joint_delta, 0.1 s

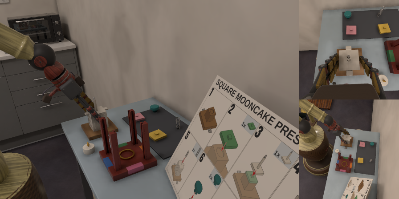R joints -5 -30 28 131 10 23 -16, 431 55 64, 47 11 -87, 22 -98 0, 72. Torso joints 63. Camera 422 -817 486, 22 89 -41, 96 -27 -7

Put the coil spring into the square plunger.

R500499499500500501500501
